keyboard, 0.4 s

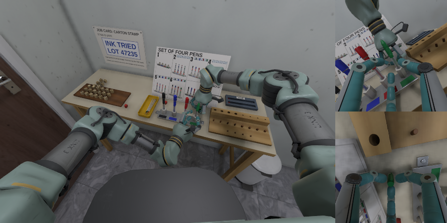R 188 574 519, 0 100 0, -84 0 -54, 22, tips 0 -19 132, 16 9 133, -17 10 132. L 122 510 416, 53 0 85, 85 0 -53, 36, tips 0 26 147, 22 -13 147, -22 -13 146. Base. Camera 594, 0 75 66, 100 0 0

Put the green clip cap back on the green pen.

R> x22 thumb 0 7 0 index -7 -4 0 middle 6 -3 0
